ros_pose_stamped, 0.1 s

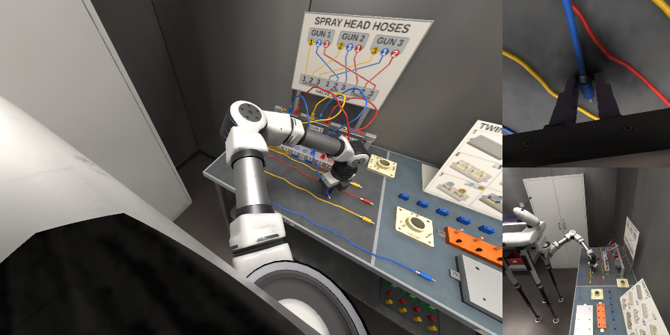R 728 -14 17, 3 5 -100, 80 -59 -1, 22. Base. Camera 236 42 595, 56 36 -75, 53 -85 0
pose: {position: {x: 0.7277, y: -0.0145, z: 0.0172}, orientation: {x: -0.892, y: -0.450, z: -0.024, w: 0.015}}
gripper: {position: 0.0223}
base: {forward: 0.0000, left: 0.0000, turn_left: 0.000}

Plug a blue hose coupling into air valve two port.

pose: {position: {x: 0.7278, y: -0.0144, z: 0.0170}, orientation: {x: -0.892, y: -0.451, z: -0.027, w: 0.015}}
gripper: {position: 0.0003}
base: {forward: 0.0000, left: 0.0001, turn_left: 0.000}
